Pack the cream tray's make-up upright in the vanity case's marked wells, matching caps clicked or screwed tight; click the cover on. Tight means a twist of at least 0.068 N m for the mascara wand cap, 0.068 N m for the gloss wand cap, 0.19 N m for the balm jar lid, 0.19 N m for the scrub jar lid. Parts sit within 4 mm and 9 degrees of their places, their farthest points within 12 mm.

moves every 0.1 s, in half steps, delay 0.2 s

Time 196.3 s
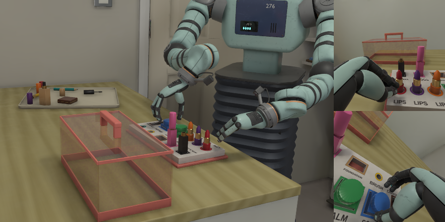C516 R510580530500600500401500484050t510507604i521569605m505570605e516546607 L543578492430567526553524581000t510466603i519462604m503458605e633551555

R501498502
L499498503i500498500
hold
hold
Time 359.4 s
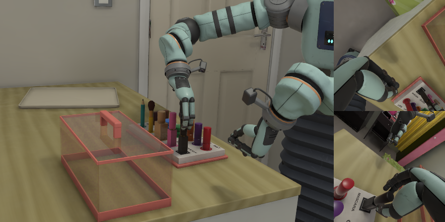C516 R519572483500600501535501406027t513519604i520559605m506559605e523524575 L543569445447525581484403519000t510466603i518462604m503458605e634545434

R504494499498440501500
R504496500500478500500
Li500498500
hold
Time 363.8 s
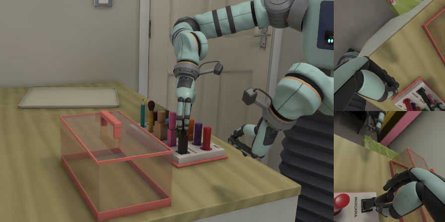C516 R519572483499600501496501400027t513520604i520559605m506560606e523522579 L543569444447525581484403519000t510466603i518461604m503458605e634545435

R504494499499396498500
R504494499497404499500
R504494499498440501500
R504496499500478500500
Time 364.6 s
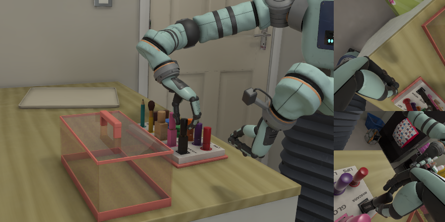C516 R519572483500600500574499433028t513519604i520559605m506560606e522524566 L543568445447525581484403519000t510466604i518462604m503458605e634545435

R502498499
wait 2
R503496501501502502500t500502500i500497500m500497500 Li501498500
R503496501501506502500t500504500i500495500m500494500
R503496501500506500500t500504500i500495500
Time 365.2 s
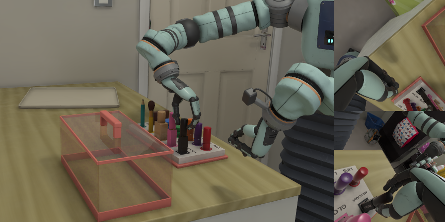C516 R519572483500600500574500432028t513519604i520559605m506560606e522524566 L543569444447525581484403519000t510467604i518462604m503458605e634545435

R503498501500512500500t500504500i500495500m500494500
R502498499500548500500t500504500i500495500m500494500
R503498501501584502500i500494500m500494500
R503496503499600503500t500503501i500494500m500494500e504488554
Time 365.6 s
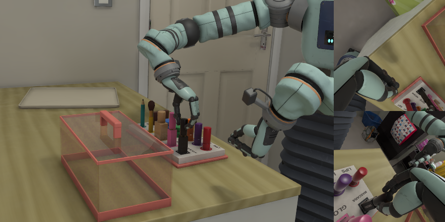C516 R518572483500600500565500424017t513523604i520553605m506553606e522523570 L543569444447525581484403519000t510466604i518462604m503458605e634545435

R503496501498602501500t500501500i500499500m500498499
R504498500497602499500t501507498i499498499m499497498 Li500498500
R504498499498604501500t502514496i499496498m499495497
R502498499500604500500t502516494i499494497m499493496
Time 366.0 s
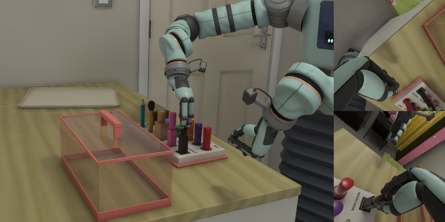C516 R518572483500600501496501400013t512524605i520550606m506549606e523520579 L543568445447525581484403519000t510466604i518462604m503458605e634544435

R502496499498606501500t502514495i499493497
R502496499499606503500t502514495i498491497m500492496
R502496499501606502500m500492497
R503496501503604501500
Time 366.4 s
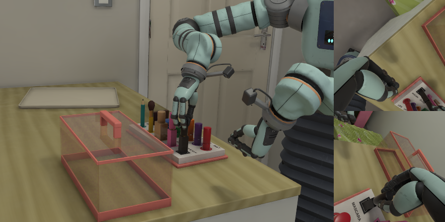C516 R519572483501600500426500433010t513527604i520550605m505549605e523527571 L542569444447525581484403519000t510466604i518462604m503458605e634544435

R503496501503596501500
R504494499501560504500
hold
R503496501
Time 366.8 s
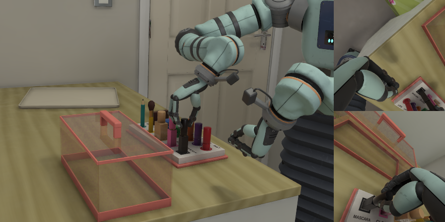C516 R518572483500600499400500499010t513526604i520550605m505548605e525531556 L543569444447525581484403519000t510466604i518462604m503458605e634544435

hold
hold
hold
R503498501500504500500t500507498i499496498m500496498
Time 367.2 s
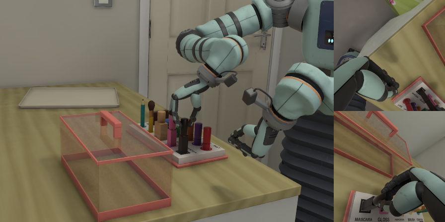C516 R518572483499600500400499502010t513526604i520550605m505548605e525531556 L543568445447525581484403519000t510466604i518462604m503458605e634545435

Rt499500500i500499500m500499500
Rt500499500i500501500m500501500
R503496501500496500500t500499500i500502500m500502500
R503496501500492500500t500499500i500503500m500503500 Li500498500
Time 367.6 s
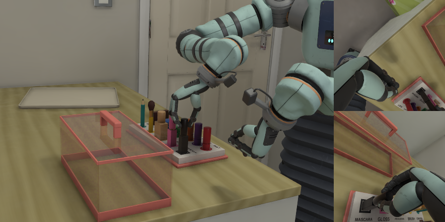C516 R518572483499600500400499504013t513524604i520550605m505549606e525531555 L543569444447525581484403519000t510466604i518462604m503458605e634545435

R503496501500482500500t500498500i500503500m500503500
R503498501499448498500t500494500i500508500m500509500
R503498501501416497500t500495500
R503496501500400500500t500498500i500505500
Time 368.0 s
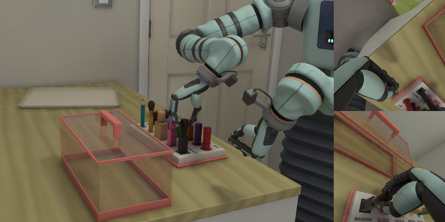C516 R519572483500600500400500491018t513523604i520554605m505552606e525531561 L543569444447525581484403519000t510466604i518462604m503458605e634545435

R503496501498396501500
R502496499498394501500
R502496499500394500500
R502496499499396498500 Li501498500
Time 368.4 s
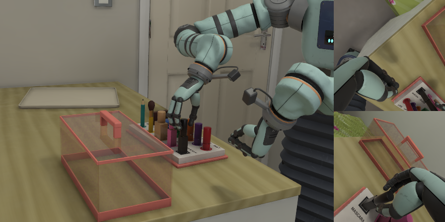C516 R519573483500600501433501426028t513519604i520560605m505559606e524526576 L543568445447525581484403519000t510466604i518462604m503458605e634544435

R502494499499396498500
R500494500497398499500
R500494500499398498500
R504494499499396498500
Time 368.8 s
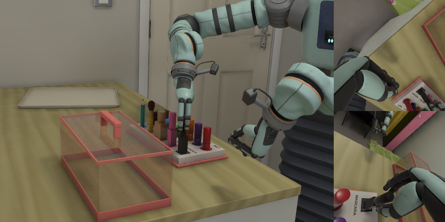C516 R519573483499600501507502400027t513520604i520560605m505560606e522520577 L543569444447525581484403519000t510466604i518462604m503458605e634544435

R504496499497402499500
R504496499498440501500
R504496500500478500500
hold
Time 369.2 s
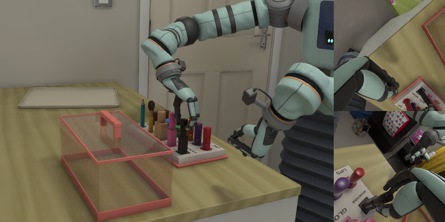C516 R518572483500600499571499429027t513520604i520560605m505560606e522523566 L542569444447525581484403519000t510466604i518462604m503458605e634545435

hold
hold
R502496499
R504496499501502502500t500505501i500494500m500494500
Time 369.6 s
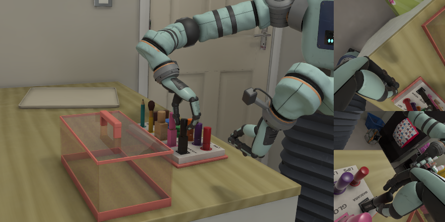C516 R519572483500600499574499433027t513520604i520560605m505560606e522523566 L543568445447525581484403519000t510466604i518462604m503458605e634545435

R504496499501504502500t500505501
R503496501500506500500t500505500i500494500m500494500 Li500498500
R503496501500506500500t500506500i500494500m500494500
R503498501500528500500t500506500i500494500m500494500
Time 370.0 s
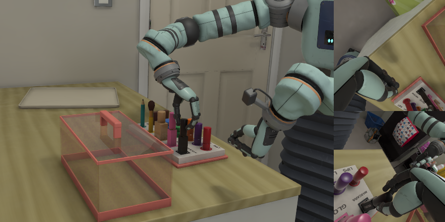C516 R519572483500600500573500431019t513523605i520555606m505555606e522523566 L543569444447525581484403519000t510466604i518462604m503458605e634545435

R503498501501568502500t500504500i500494500m500494500
R501498502501596502500t501505498i499498499m500498498
R503498501498602501500t502512496i499496498m500496497
R504498500498602501500t502517494i499494497m500494496e502492527
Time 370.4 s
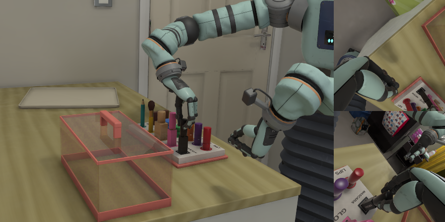C516 R518572483499600501543501410012t512525606i521550606m505550607e522520575 L543569444447525581484403519000t510466604i518462604m503458605e634545435

R504498500500604500500t502517494i499493497m500493497
R502498499498604501500t502515495
R501496497498604501500
R502496499498606501500
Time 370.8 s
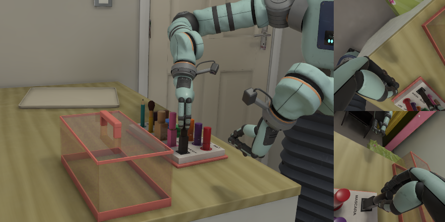C516 R519572483500600501467501406010t512528604i521551605m506550605e522521578 L543569445447525581484403519000t510466604i518462604m503458605e634545434

R502496499499606503500
R503496501501606502500
R503496501503604501500
R502496499503580503500
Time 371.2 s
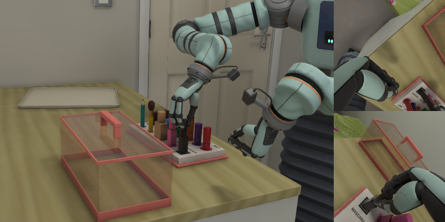C516 R519572483501600499409500458010t512528604i521551605m506550605e523528565 L543569445447525581484403519000t510466604i518462604m503458605e634545434

R502496499503538503500
R503496501
hold
hold
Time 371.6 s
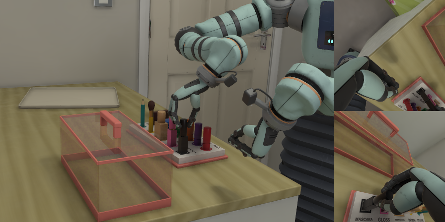C516 R518572483500600500400500503010t512528604i521551605m506550605e524529555 L543569444447525581484403519000t510466604i518462604m503458605e634545434

hold
R502496499500502500500t503512496i498494498m499494497
R502496499500504500500t501505499i499498499m500498499
R503498501t500499500i500501500m500501500
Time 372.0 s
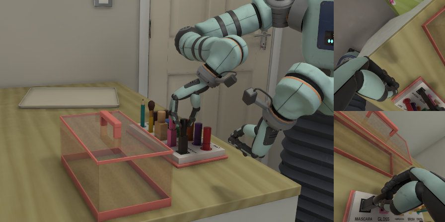C516 R518572483500600500400500503010t512528604i521551605m506550605e524529555 L543569444447525581484403519000t510466604i518462604m503458605e634545434

R503498501500496500500
R503496501500490500500t500498500i500501500m500502500
R503496501500482500500t500498500i500502500m500502500
R503496501500450500500t500495500i500505500m500506500
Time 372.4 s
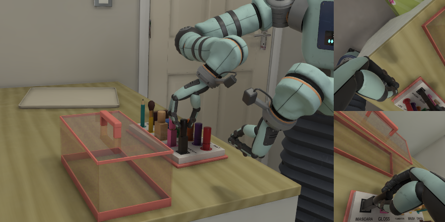C516 R518572483500600500400500502014t512526605i521552605m506552606e524529556 L543569444447525581484403519000t510466604i518461604m503458605e634545434

R503498501500414500500t500494500i500507500m500507500e494490571
R503496501500398500500i500505500
R503496501500396500500
R503496501499396498500
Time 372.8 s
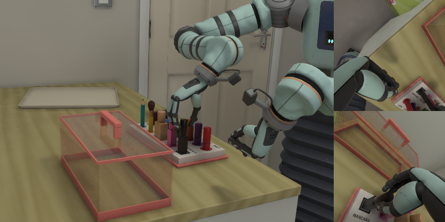C516 R519573483500600501410500457025t512521605i521558605m506558605e523527568 L543569444447525581484403519000t510466604i518461604m503458605e634545434

R503496501499396498500i499500500
R502496499499396498500
R502496499497396499500
R500494500497396499500
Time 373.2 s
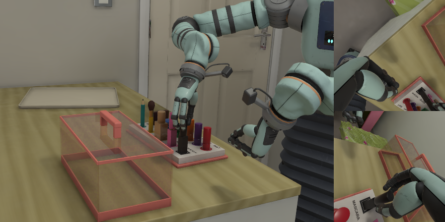C516 R519573483499600502467502406028t512519605i520559605m506560605e522520578 L543568445447525581484403519000t510466604i518461604m503458605e634545434

R502494499499396498500
R503494497499396498500
R504496499499404498500 Li500499500
R504496500499440498500 Lt502497500
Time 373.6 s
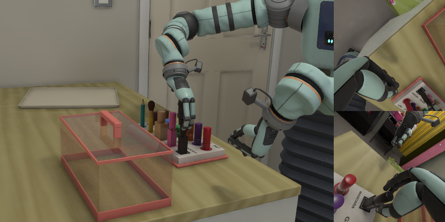C516 R518572483499600501544501410028t512519605i520559605m506560605e521520572 L543569445447525581484403519000t510466604i518461604m503458605e634545434

R504494499500478500500
hold
hold
Lt502498499i500498500
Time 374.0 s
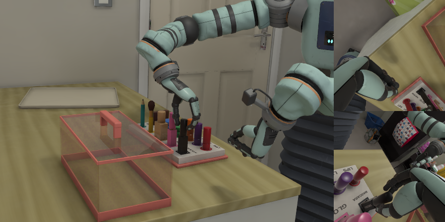C516 R519572483500600500574500433028t512519605i520559605m506560605e521521566 L543569444447525581484403519000t510466604i518462604m503458605e634545434

R503498501
R503498501500502500500t500506500i500495500m500494500
R503498501500504500500
R503496501500506500500t500506500i500495500m500494500 Lt501497499
